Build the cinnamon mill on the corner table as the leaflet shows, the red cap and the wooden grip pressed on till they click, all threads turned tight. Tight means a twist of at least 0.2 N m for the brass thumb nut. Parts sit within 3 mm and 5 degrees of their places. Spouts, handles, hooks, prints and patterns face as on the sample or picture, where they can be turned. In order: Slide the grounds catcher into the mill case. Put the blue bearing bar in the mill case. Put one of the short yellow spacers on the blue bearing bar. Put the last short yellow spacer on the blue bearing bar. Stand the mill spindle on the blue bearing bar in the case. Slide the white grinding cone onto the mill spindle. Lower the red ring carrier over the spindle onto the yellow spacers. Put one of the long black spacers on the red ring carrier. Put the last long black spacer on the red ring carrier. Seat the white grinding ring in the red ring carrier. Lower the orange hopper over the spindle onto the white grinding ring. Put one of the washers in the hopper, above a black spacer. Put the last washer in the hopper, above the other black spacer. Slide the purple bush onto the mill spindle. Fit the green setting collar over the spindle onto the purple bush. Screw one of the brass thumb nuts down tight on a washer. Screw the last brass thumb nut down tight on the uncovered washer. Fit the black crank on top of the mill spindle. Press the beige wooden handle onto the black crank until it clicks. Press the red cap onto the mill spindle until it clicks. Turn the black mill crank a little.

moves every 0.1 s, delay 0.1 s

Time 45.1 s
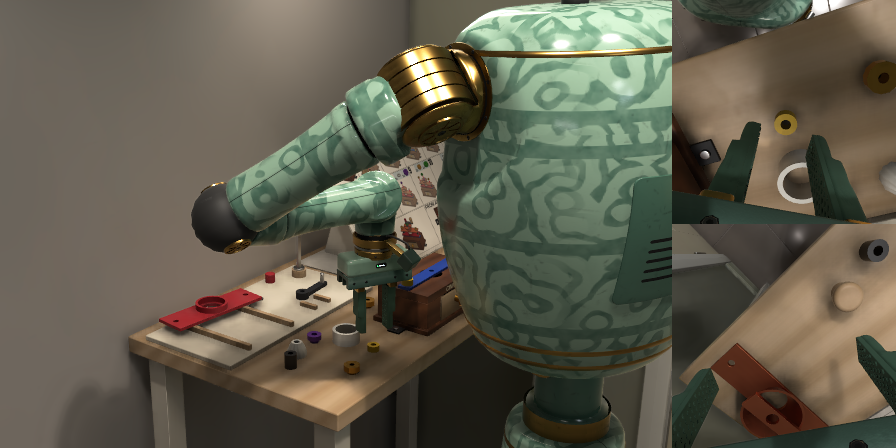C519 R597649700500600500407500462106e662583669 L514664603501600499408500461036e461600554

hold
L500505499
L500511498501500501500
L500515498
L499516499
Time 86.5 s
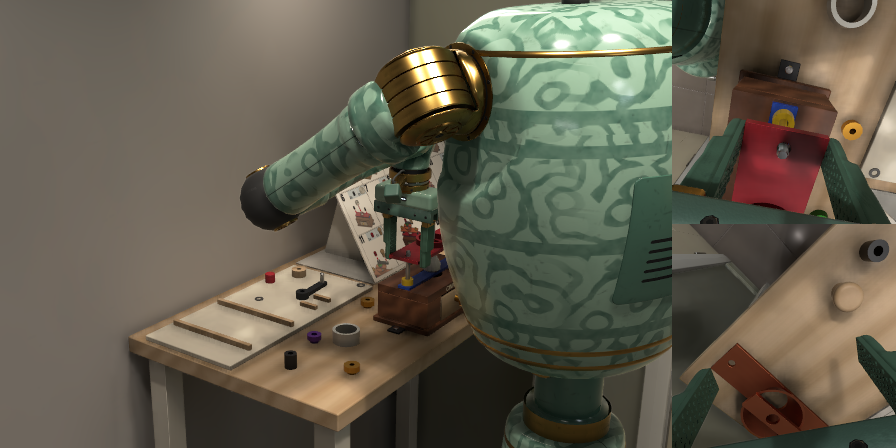C519 R597649700500600500407500462106e662583669 L529644628499600500420500560058e475602581

L501497498
hold
hold
L500502500
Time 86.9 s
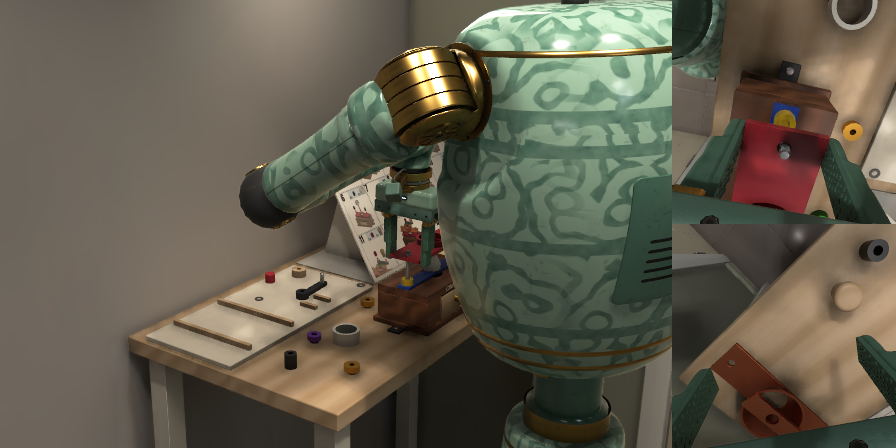C519 R597649700500600500407500462106e662583669 L529644627499600500420499560058e474601581

L500504500e503507497
hold
hold
L500499500
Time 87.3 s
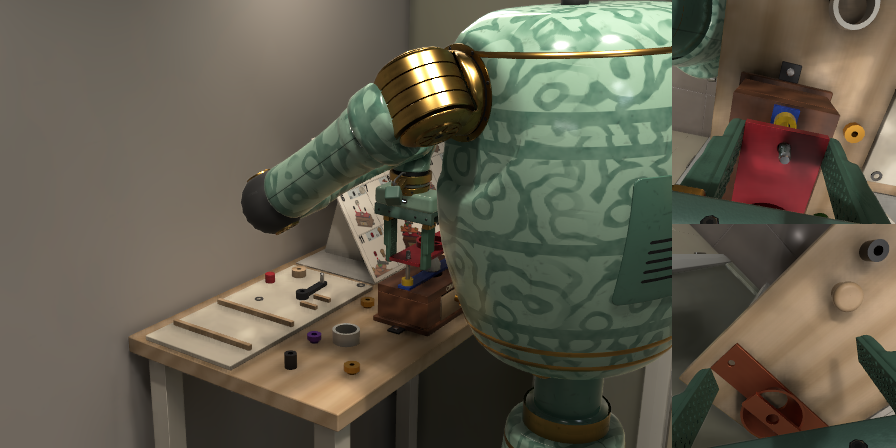C519 R597649700500600500407500462106e662583669 L529645627499600500420500560058e475603581

hold
L500500500
L500504500
L500509499
L501514499
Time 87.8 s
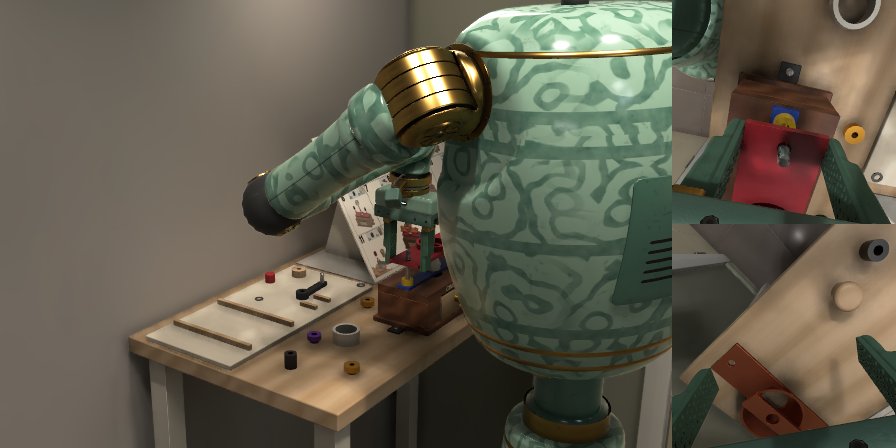C519 R597649700500600500407500462106e662583669 L529647627499600500420500560058e475603580

L500516499
L500512500
L500507500
hold
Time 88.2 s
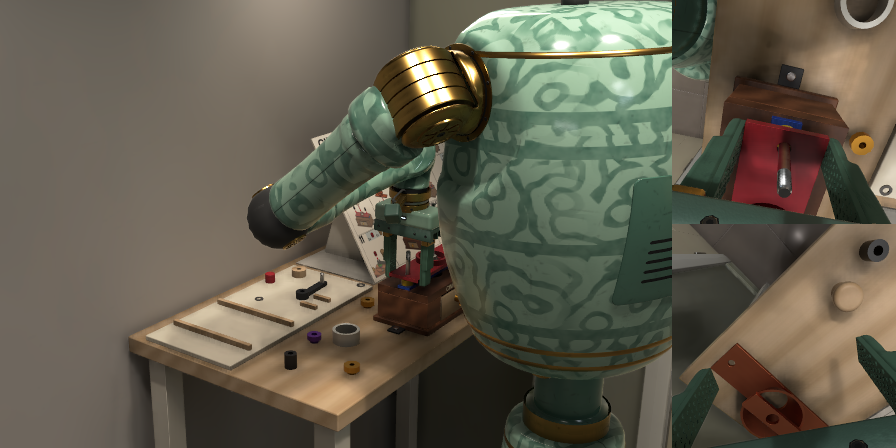C519 R597649700500600500407500462106e662583669 L529653627499600500420500560058e477607577

L500500499
hold
hold
L500500500500500500510
L500500500500500500509
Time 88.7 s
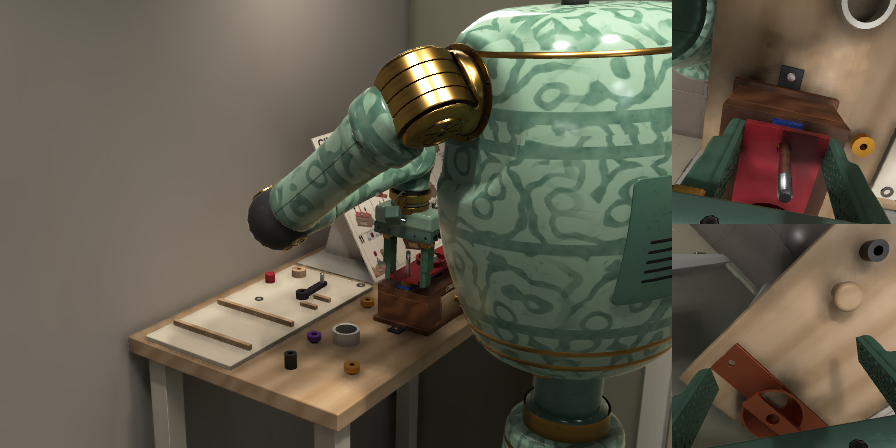C519 R597649700500600500407500462106e662583669 L529653627499600500420500560059e478608577

hold
hold
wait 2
L500496499
L500489499
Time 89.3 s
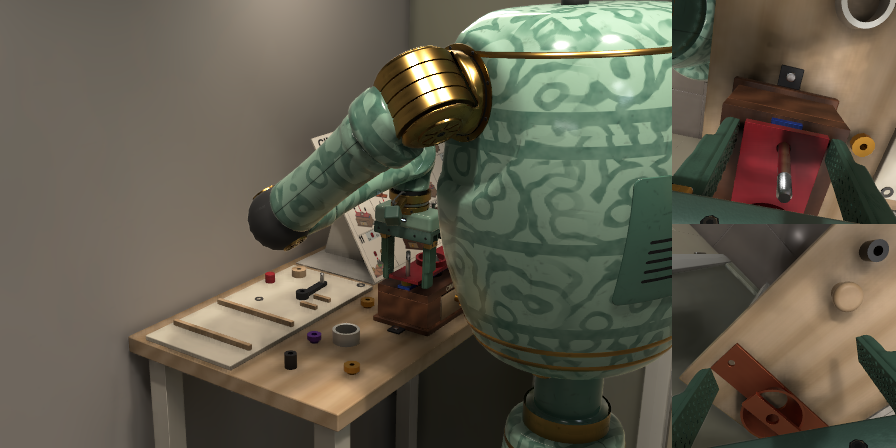C519 R597649700500600500407500462106e662583669 L529653627499600500420500560067e478608577

L495484495500497500500
L485483487500492500500e483489490
L474490478500488500500e478492476
L466500472500485500500e476495463
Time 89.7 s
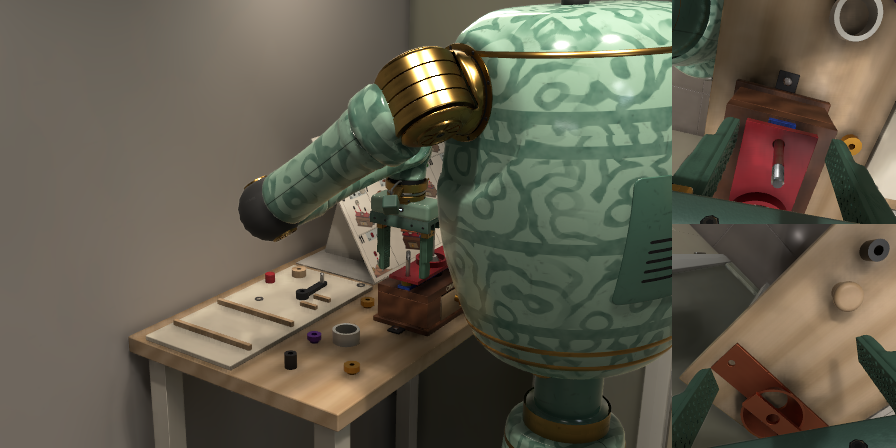C519 R598649700500600500407500462106e662583669 L526648625499600500417499556067e473604576

L463507469500483500500e477497455
L463509469500483500500e480496451
L463510469500483500500e484494451
L463511469500483500500
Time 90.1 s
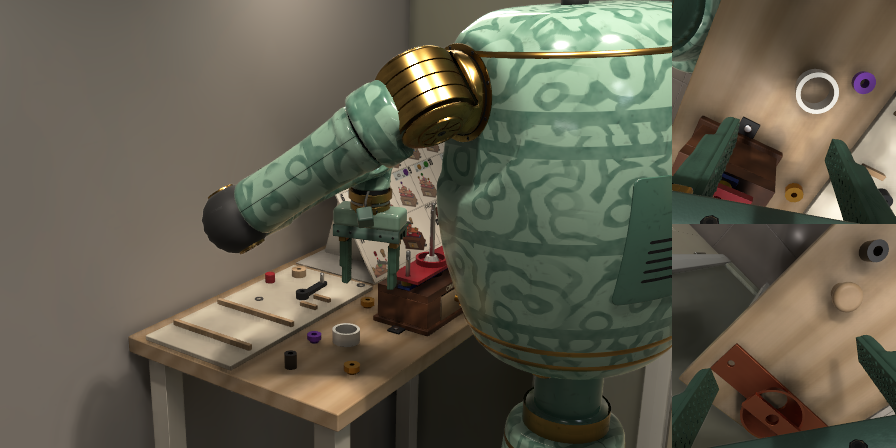C519 R597649700500600500407500462106e662583669 L510649612500600500406499533067e463602557

L463512469499483500500
L463513470500484500500
L465514471500484500500
L466515471500484500500
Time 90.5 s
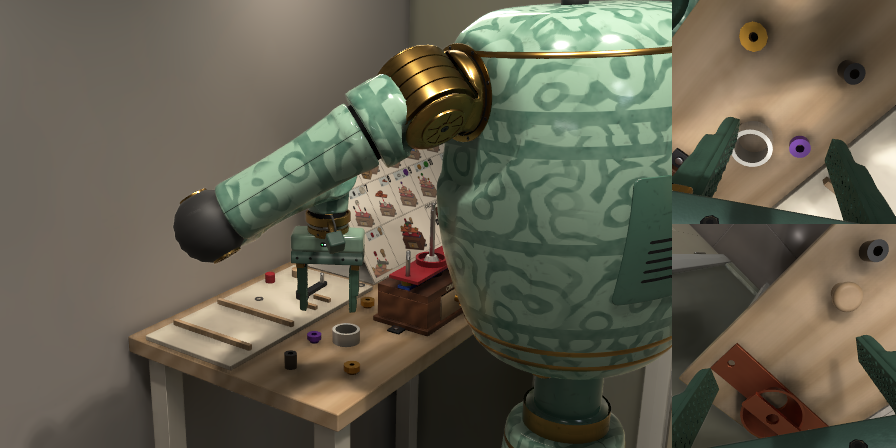C519 R597649700500600500407500462106e662583669 L493655599500600500400500508067e457596535

L473514477500487500500
L483512486500491500500
L491508493500495500500
hold
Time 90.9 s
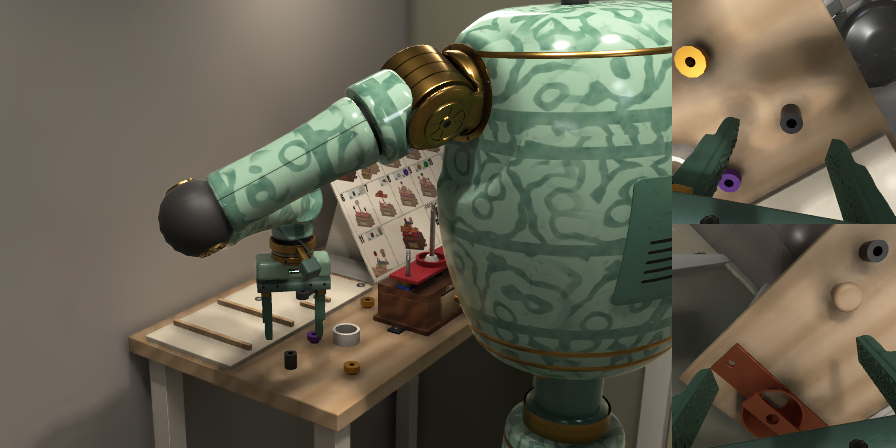C519 R597649700500600500407500462106e662583669 L481661589500600500401500488067e456590522

hold
L500500500
hold
L500503500500500501469
L500509500
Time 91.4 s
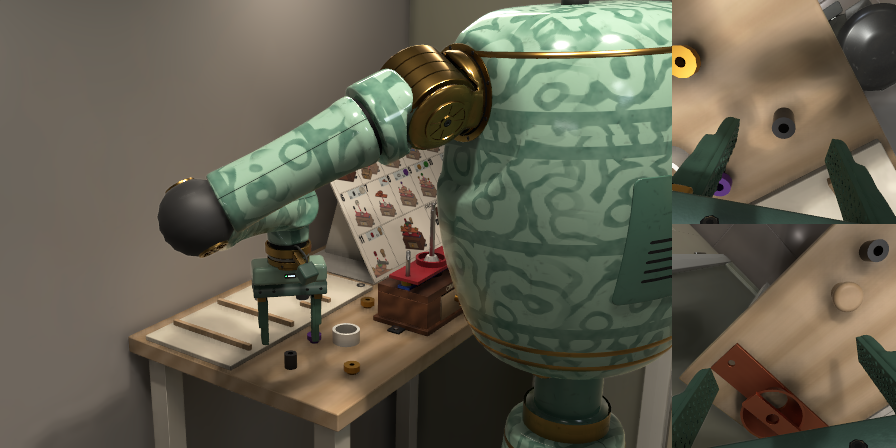C519 R597649700500600500407500462106e662583669 L480662588500600500401500486067e456589522

L501513500
L501514500
L500514500
L500512499
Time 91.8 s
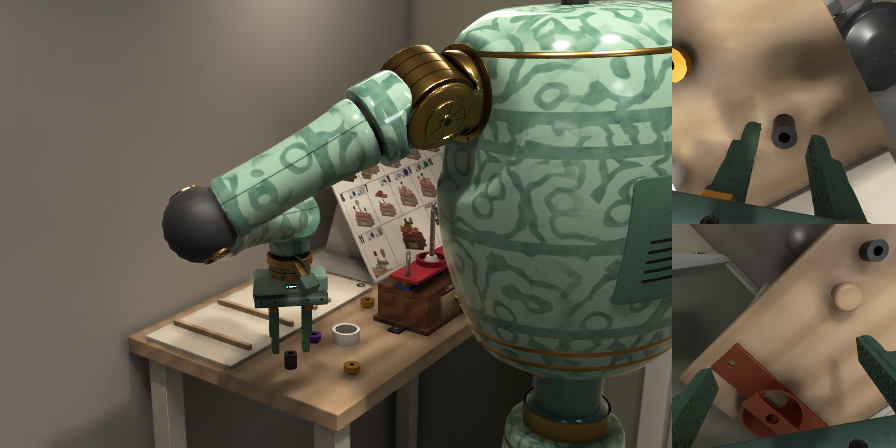C519 R597649700500600500407500462106e662583669 L481667588500600500401500486036e457592522

L501508499
hold
L500500500
hold
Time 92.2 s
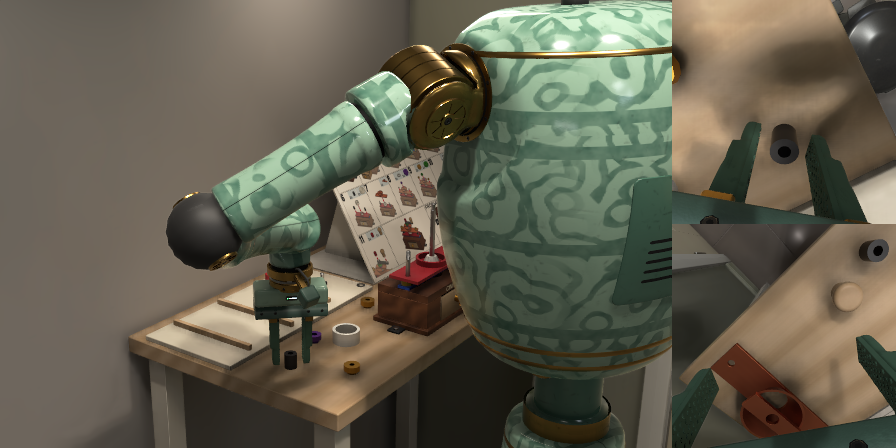C519 R597649700500600500407500462106e662583669 L481671588500600500401500486036e458594523

hold
L500500500500500500464
hold
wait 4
L501495500
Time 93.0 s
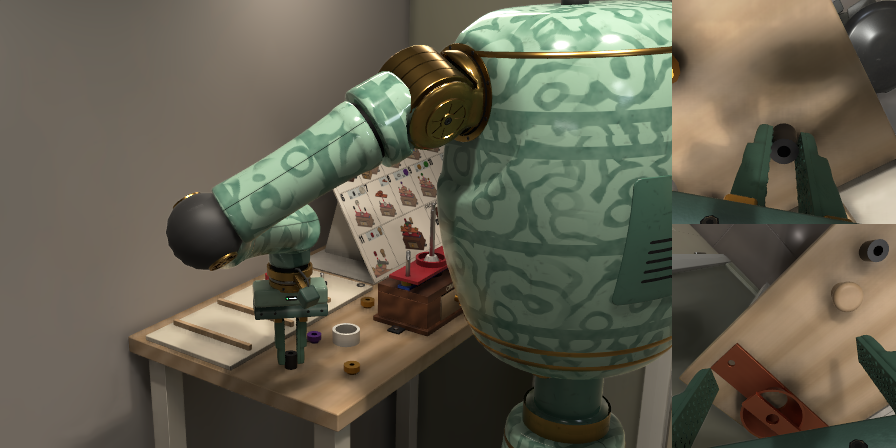C519 R597649700500600500407500462106e662583669 L481671588500600500401500486019e458594523

L503488502
L510480508
L520474516
L528470523
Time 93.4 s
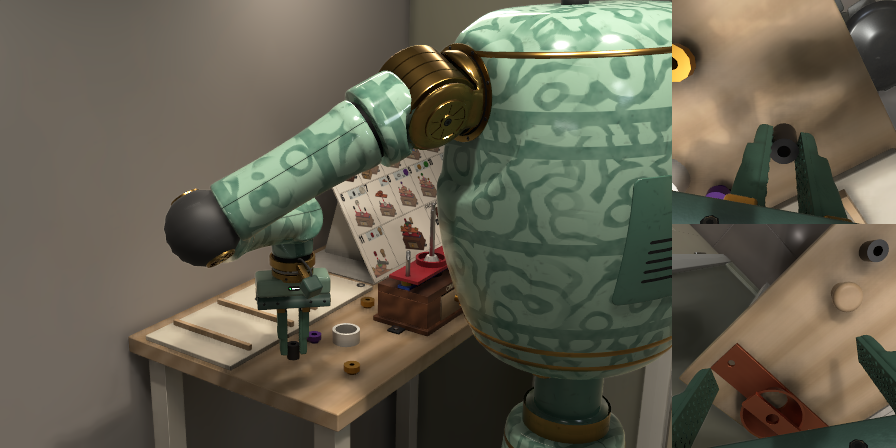C519 R597649700500600500407500462106e662583669 L483666590500600500401500486019e457593524

L532470526
L534471527
L534471528
L534471528499499499500
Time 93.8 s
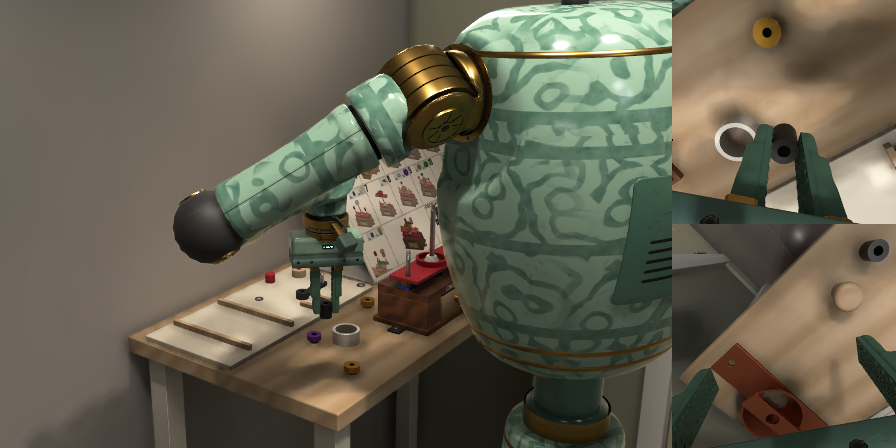C519 R597649700500600500407500462106e662583669 L496653601499600500401499486019e458598539

L535472528
L535473528
L534473528e512490553
L534473528e515487551
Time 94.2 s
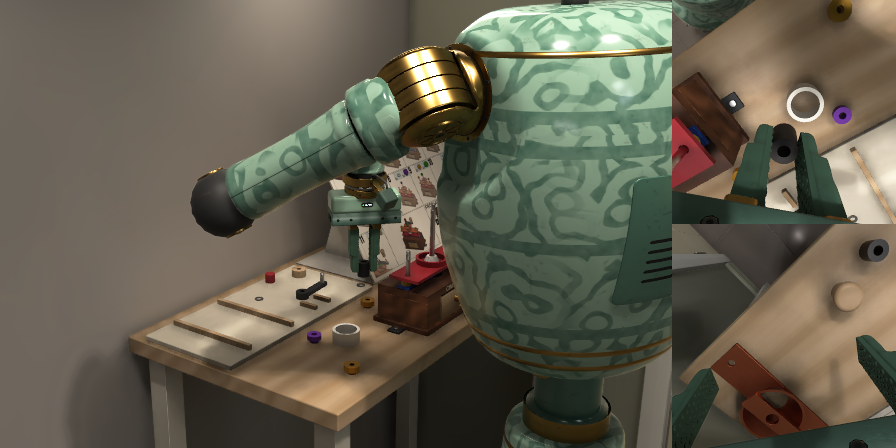C519 R597649700500600500407500462106e662583669 L512640613500600499401500486019e461596563

L534475527e518484548
L529482523
L521492516
L512498509
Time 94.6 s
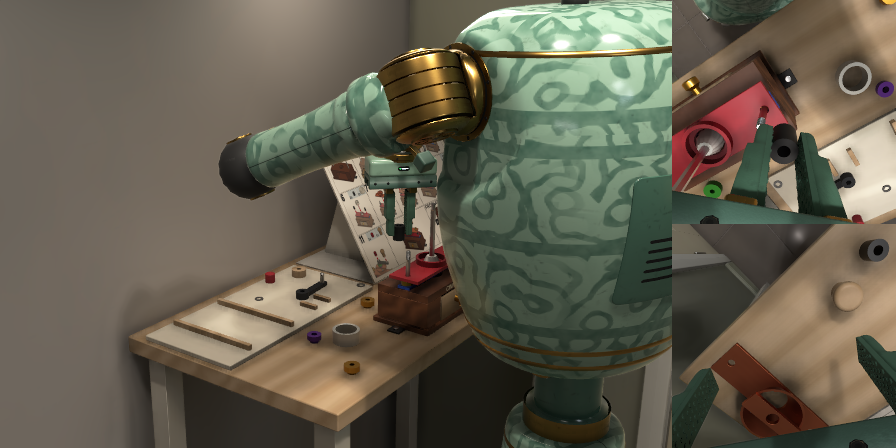C519 R597649700500600500407500462106e662583669 L526630625499600499401499486019e468590584

hold
hold
hold
hold
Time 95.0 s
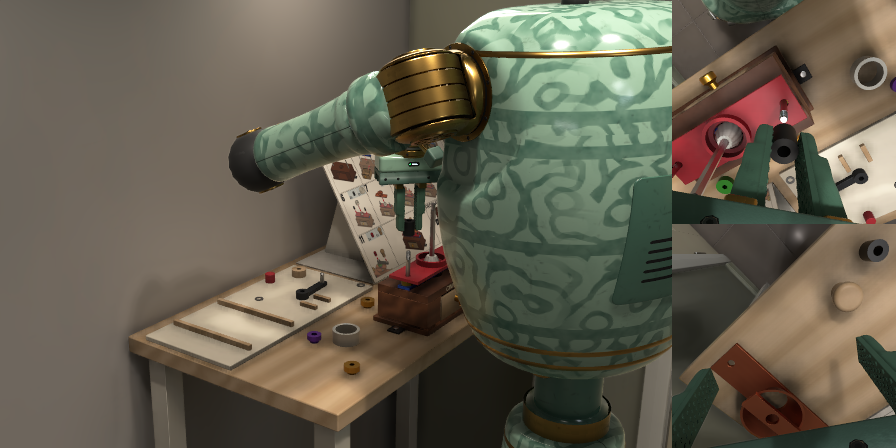C519 R597649700500600500407500462106e662583669 L529630627500600499401500486019e470589587

L500508500
L500515500
L500515499
L500512499
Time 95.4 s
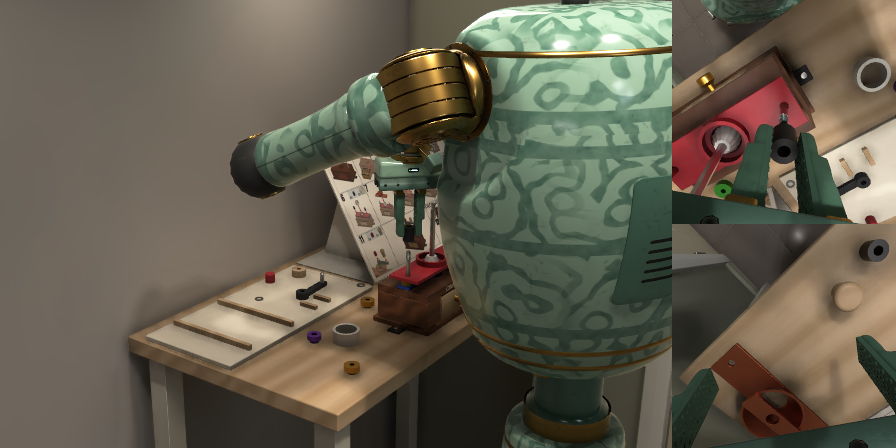C519 R597649700500600500407500462106e662583669 L529633628500600499401500486019e471592586

L500509499e503511495
L500507500
L500509500
L500511499
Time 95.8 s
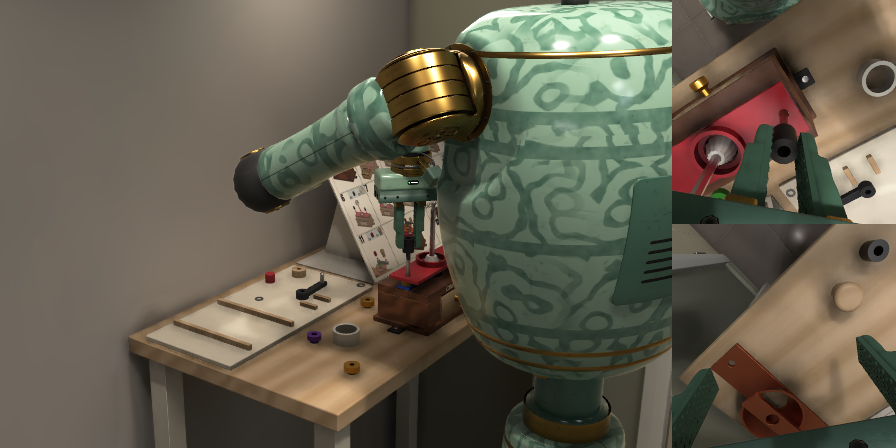C519 R597649700500600500407500462106e662583669 L529638628500600499401500486019e472596584

L500510499
L500506500
L500504500
hold
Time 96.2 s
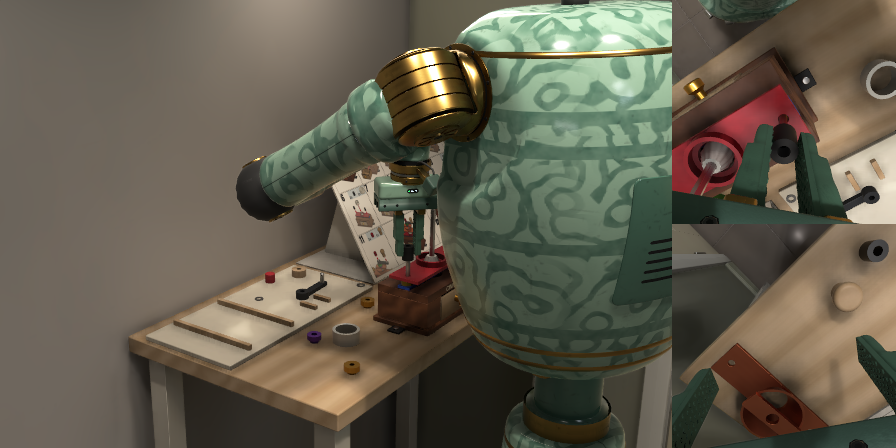C519 R597649700500600500407500462106e662583669 L529641627500600500401500486019e473599582

hold
L500501500
L500498500
hold
L501500500
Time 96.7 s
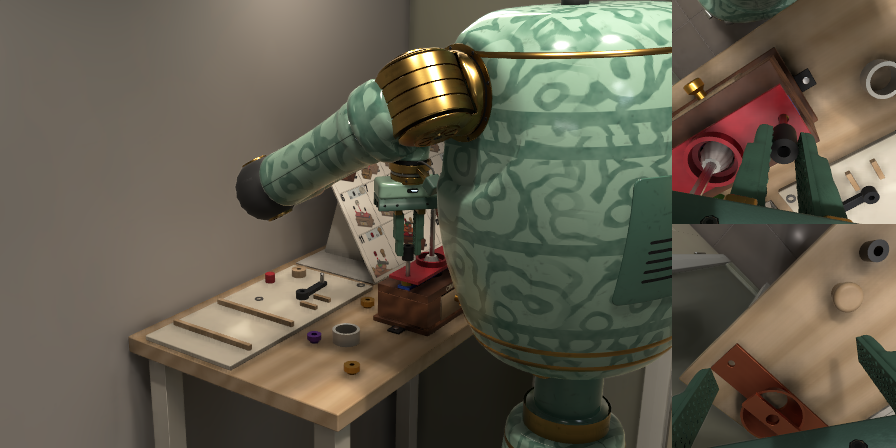C519 R597649700500600500407500462106e662583669 L529641628500600500401500486019e473598583

L501502500
L500504499
hold
hold
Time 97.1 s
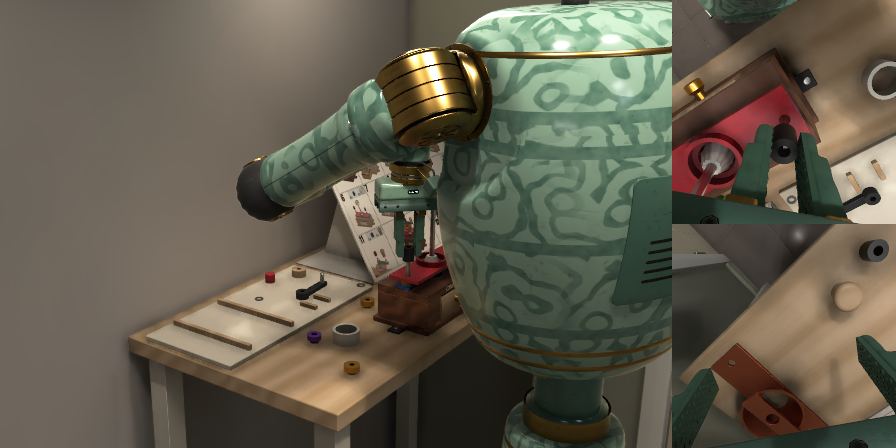C519 R597649700500600500407500462106e662583669 L529642628500600499401500486019e473599583

hold
L500504500
L500509500
L500512500e506512493
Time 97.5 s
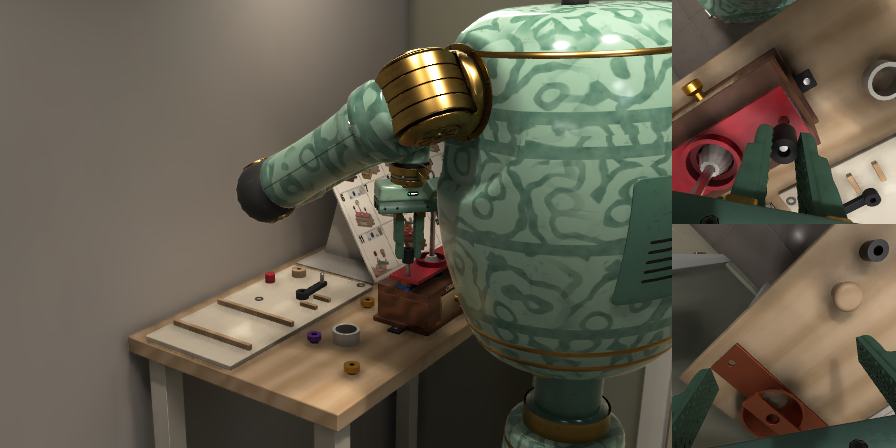C519 R597649700500600500407500462106e662583669 L529643627500600499401500485019e474600582

L500512500
L500510500
L500506500
hold
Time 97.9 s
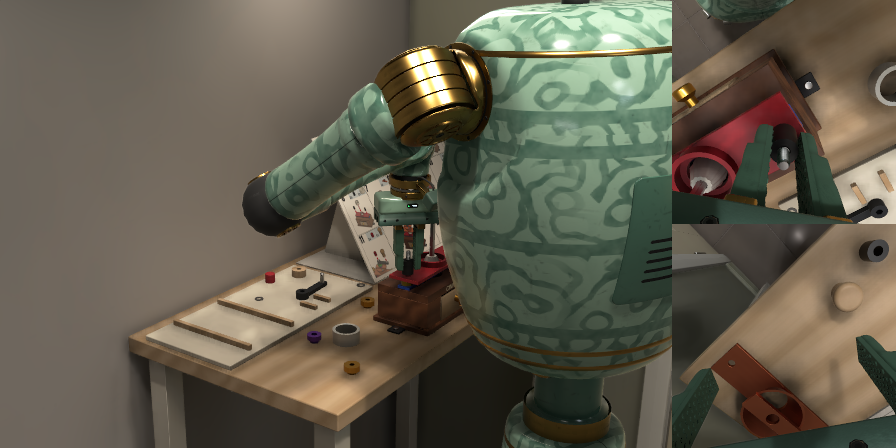C519 R597649700500600500407500462106e662583669 L529648628500600500401500486019e476604580

hold
R497501495500500500460 L500501500500500500540
R492504489500500500460 L500499500500500500540
R486508481500500500460 L500492500500500500540
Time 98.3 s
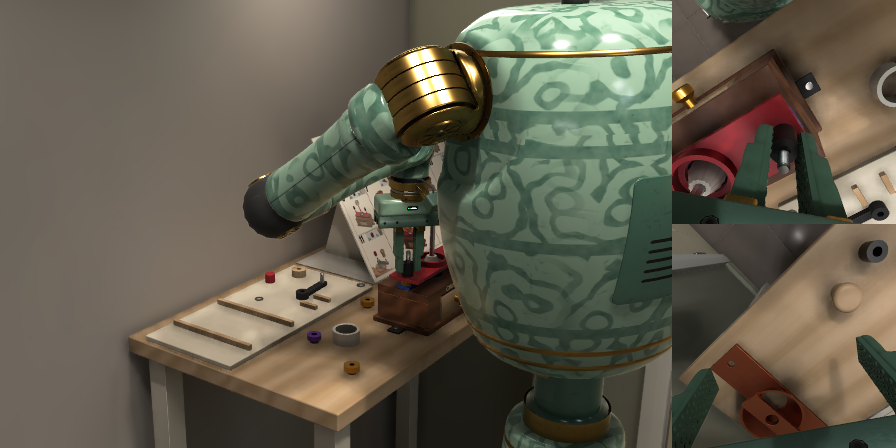C519 R597649699500600500407500462102e661583669 L529648628500600500401500486020e476604579

R480511473500500500465 L500483498500500500511
R476512468 L500476491498497500500
R475513467 L497475483495494499500
R477516469 L487489476492490498500
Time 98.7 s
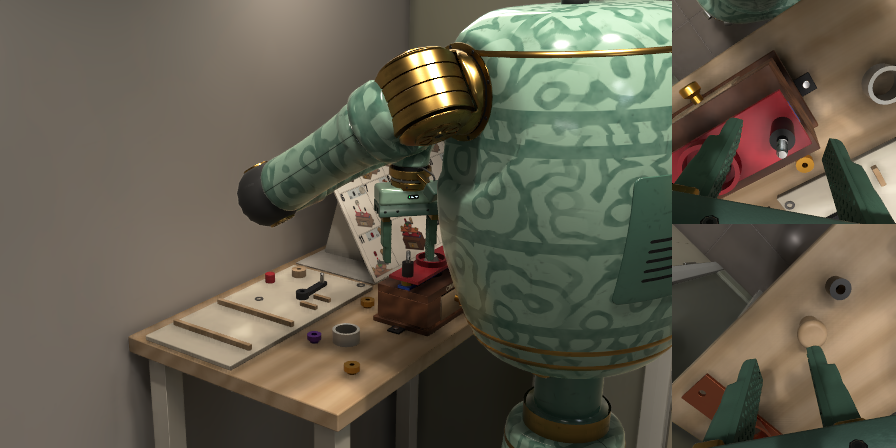C519 R588654688500600500407500462036e657587669 L529642626500600499401500484062e473599582

R479517472 L477507473489487497500e482499476
R485514481 L471516474488486496500e484506468
R493511490 L470519478489486496500e486505467
R498506496 L471522482489486496500e489505469
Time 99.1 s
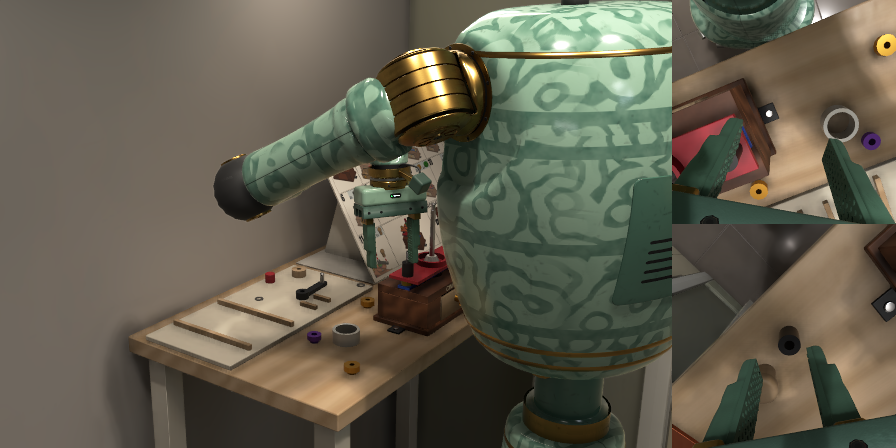C519 R580661677500600500407500462036e650593669 L520642615506599485406500466062e465596573

L472524485489486495500e493506473
L474526491490486494500e498508480
L478527498491487495500
L486522502494491496500
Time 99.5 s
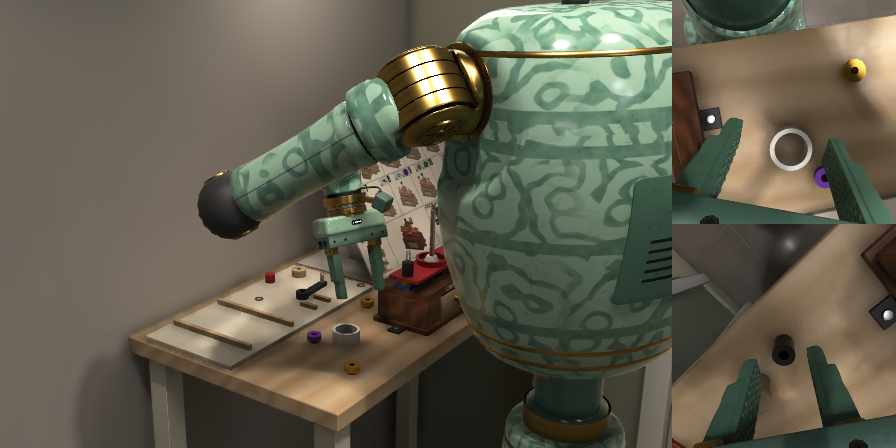C519 R579663676500600500407500462036e649594668 L507653609519594471415500447062e462599562

L494514504497494497500
R501500500 L498507503
hold
L500500500
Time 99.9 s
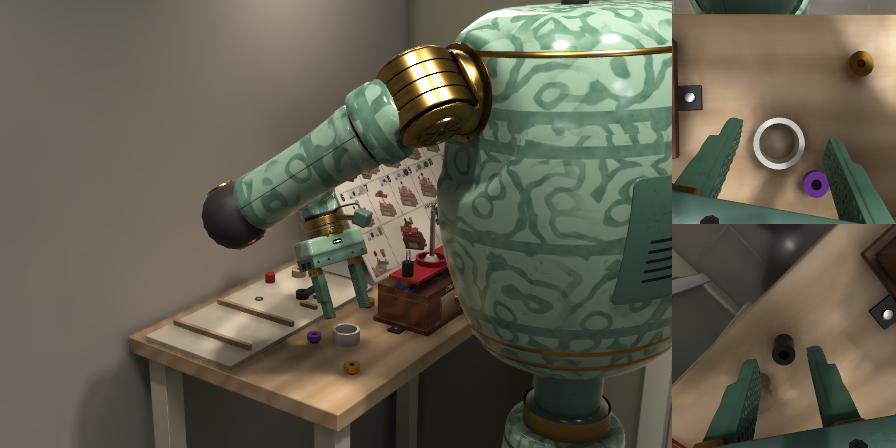C519 R579663676500600500408500462036e649594668 L503660610526591467421500438062e464601561

hold
R500500500
R500506501
R499512502
R499514501 L500499500499500500500
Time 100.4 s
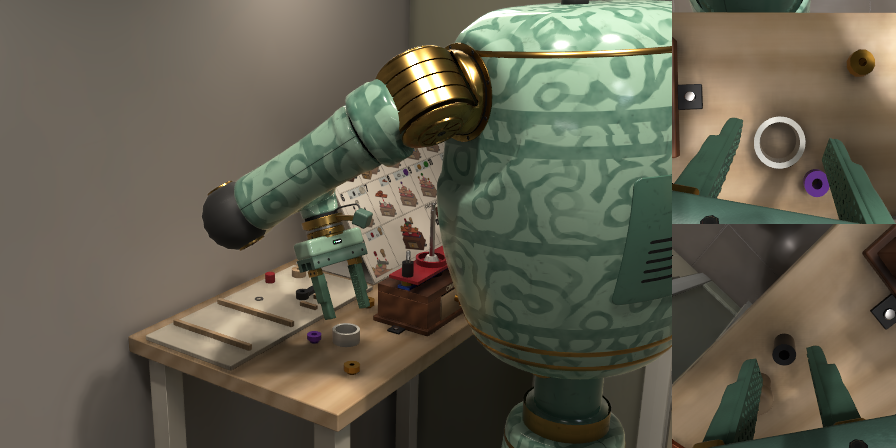C519 R579664676500600500408500462036e649595668 L503660611526591467421500438062e464602561

R500515501
R500513500
R500510499
R500506499 L500500499
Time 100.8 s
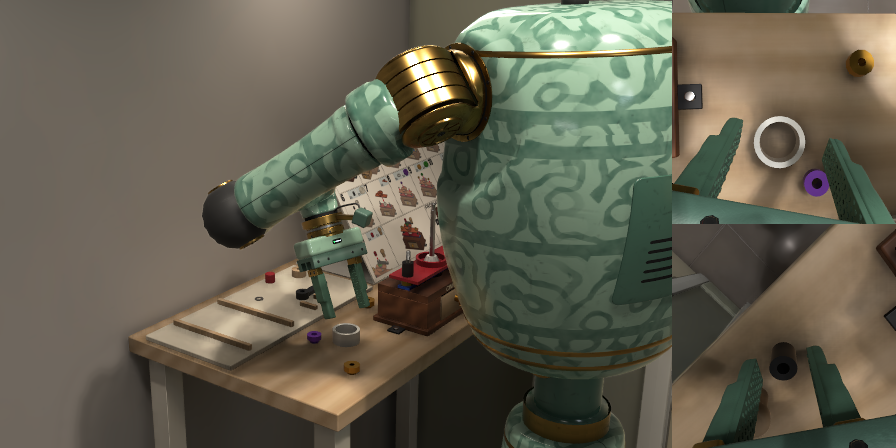C519 R579670677500600500408500462036e648598667 L503660611526591466421500438062e464601561

hold
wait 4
R500499500
hold
hold
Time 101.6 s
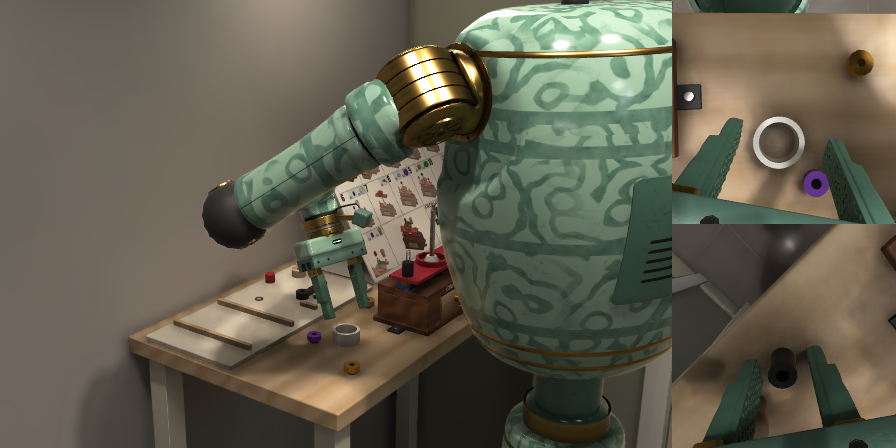C519 R579672677500600500408500462036e648599666 L503660610526591466421500438062e464601561

R500500500500500500464
hold
R500499500
hold
hold
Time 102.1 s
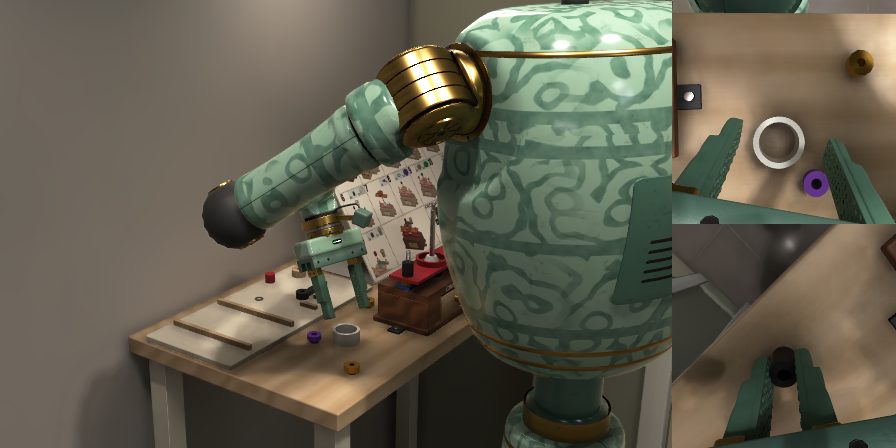C519 R579672677500600500408500462018e647599666 L503660610526591466421500438062e464601561

hold
R500499500
R499492499
R497483497
R490471492
R482462486
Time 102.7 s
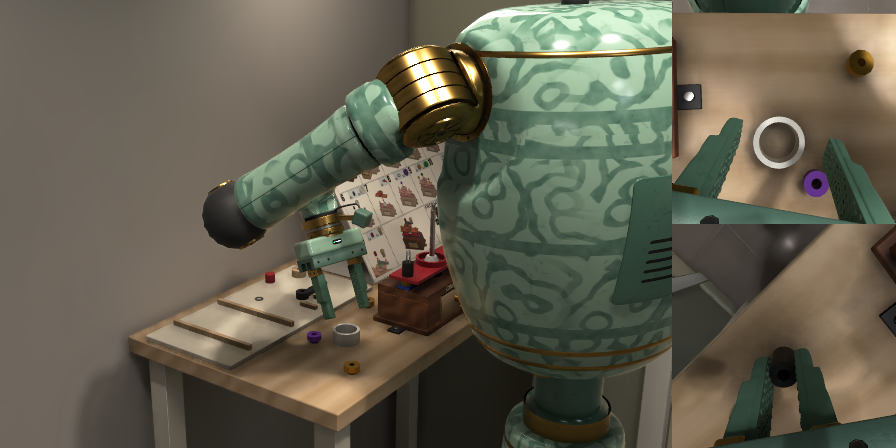C519 R578668677500600500408500462018e648597667 L503660610526591466421500438062e464601561

R476458482
R475459481
R474459480500500500500
R473459480
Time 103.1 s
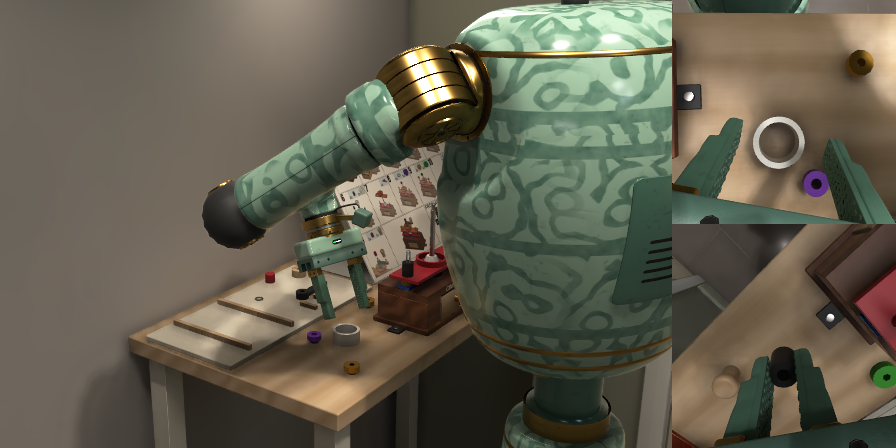C519 R568650670500600500407500462018e640591672 L503660610526591466421500438062e464601561

R473461480
R474465481
R480477485
R487489490
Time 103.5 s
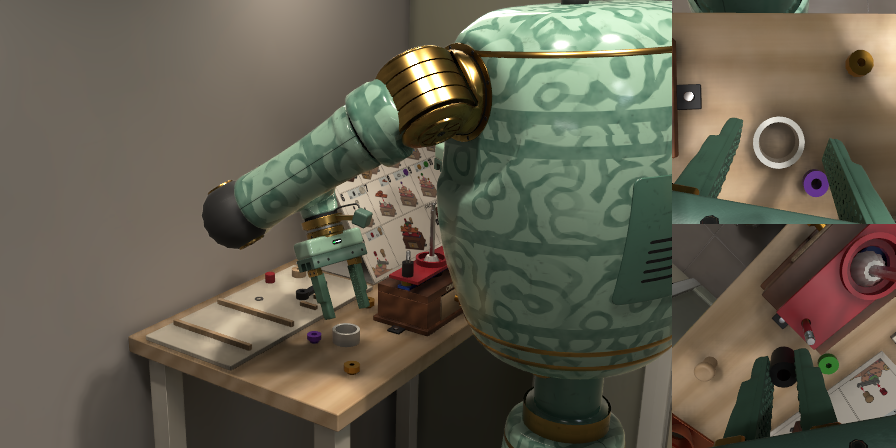C519 R556633661500600500407500462018e626582677 L503660610526591466421500438062e464601561

R494496495
hold
hold
hold
hold
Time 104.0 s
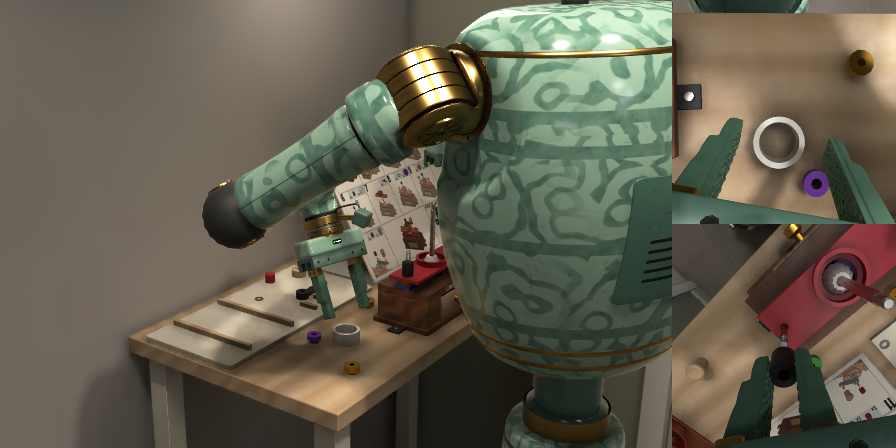C519 R552630658500600500407500462018e622579677 L503660610526591466421500438062e464601561

R500507500
R500514500
R500515500e502515495
R500512500
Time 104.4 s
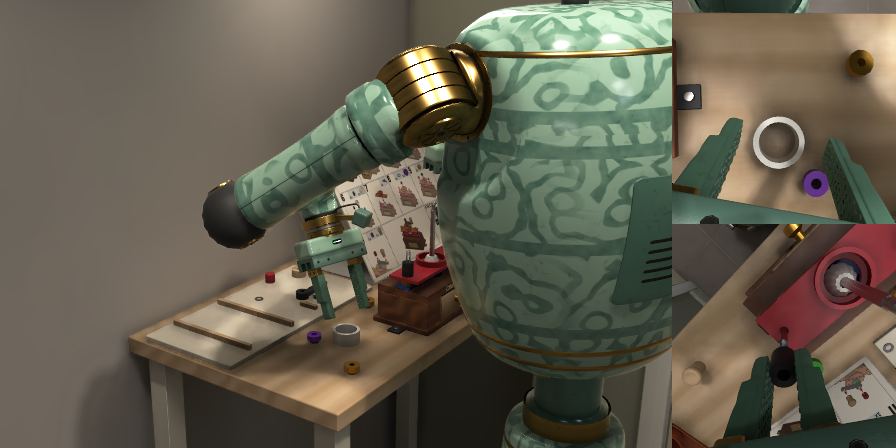C519 R552634659500600500407500462018e622582677 L503660610526591466421500438062e464601561

R500508499
R500507499
R500510500
R500512500
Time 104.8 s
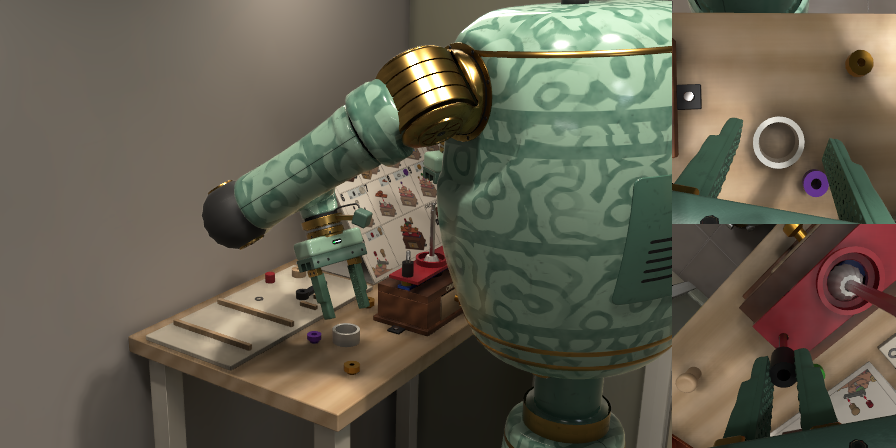C519 R552638658500600500407500462018e622586675 L503660610526591467421500438062e464601561

R500515500
R501517500
hold
R501514501
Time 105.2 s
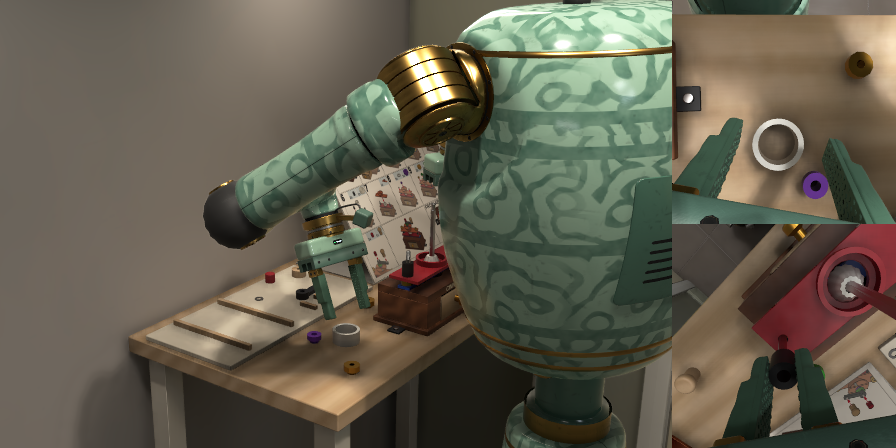C519 R552640658500600501407500462018e622586675 L504661610526591467421500438062e464601561

hold
hold
R500507501
R500503501499500500500
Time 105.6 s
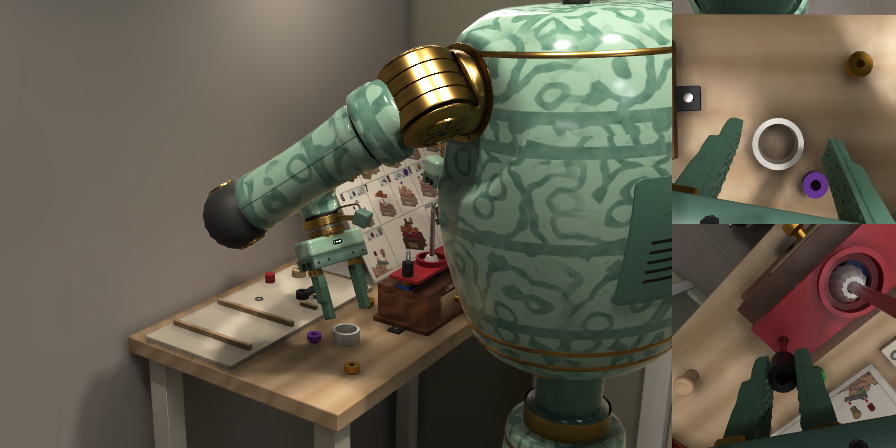C519 R552640658500600501407500462018e622587675 L503660610526591467421500438062e464601561

R501500500498500499500
R501498500496500498500
R500496500493500497500
R500497501492500497500
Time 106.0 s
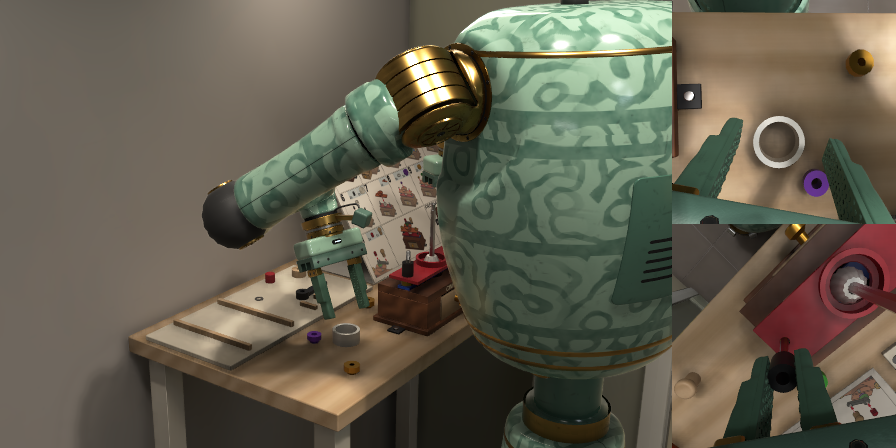C519 R553640659502600495407500462018e622586675 L503660611526591466421500438062e464601561

R500498501494500498500
R500499500498500499500
hold
hold
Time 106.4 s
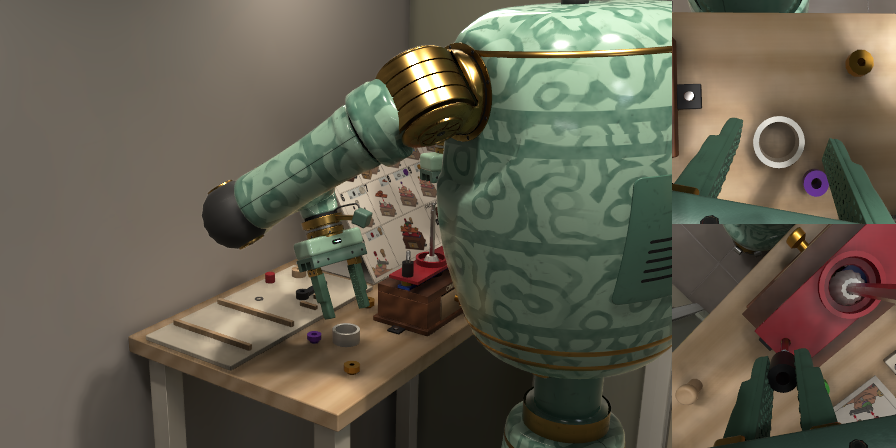C519 R552639659505599489407500462018e621585675 L503660611526591466421500438062e464601561

hold
hold
R501501500
hold
hold
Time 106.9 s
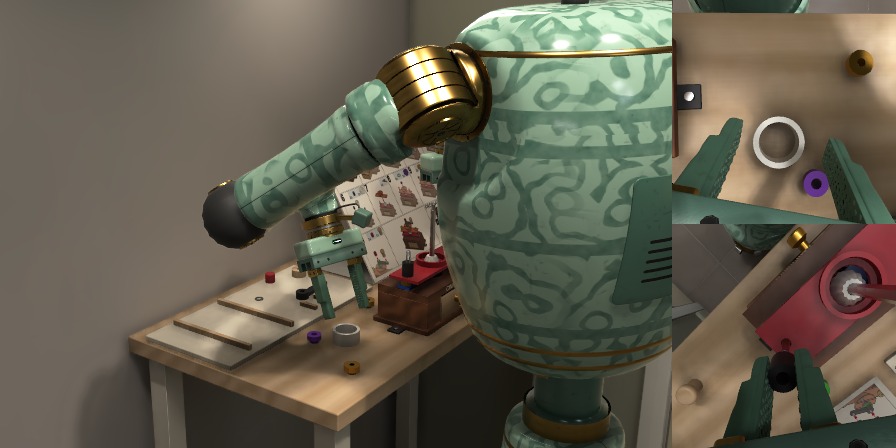C519 R553639659505599489407500462018e621585675 L503660610526591466421500438062e464601561

hold
R500499499
R500500498
R500502498
R500505499
R500507500
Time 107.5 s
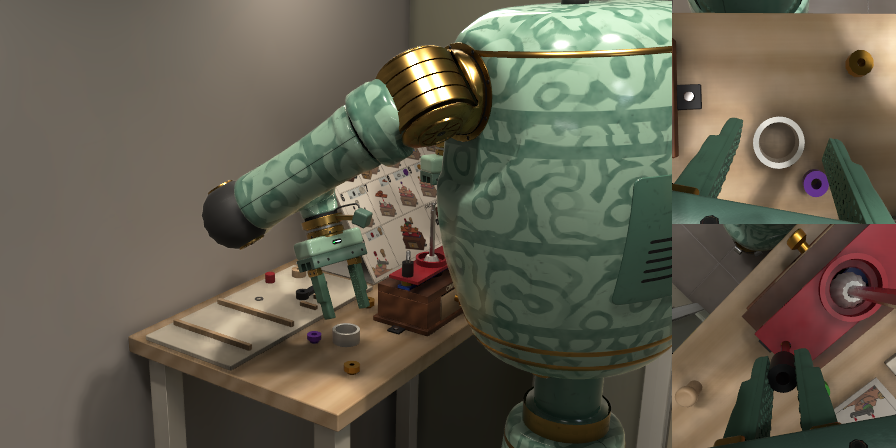C519 R552640659505599489407500462018e621586675 L503660610526591466421500438062e464601561

R500509500
R500509499
R500507499
R500504499
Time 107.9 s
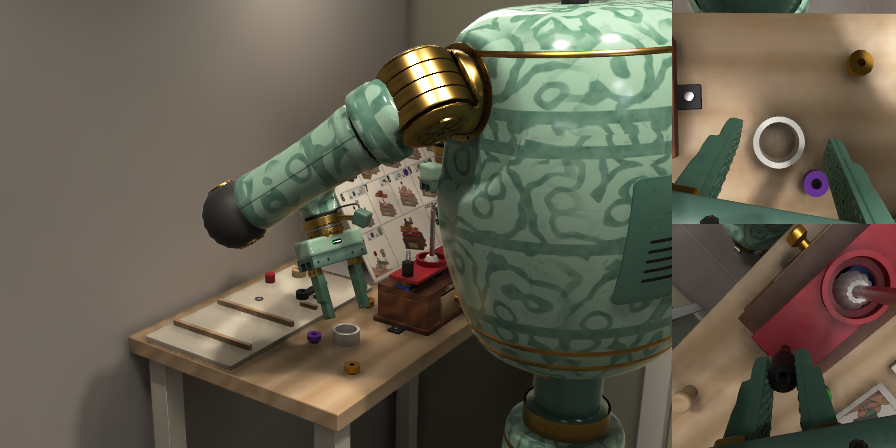C519 R552644659505599489407500462018e621588674 L503660611526591466421500438062e464601561

hold
hold
R500500500
R500498500
hold
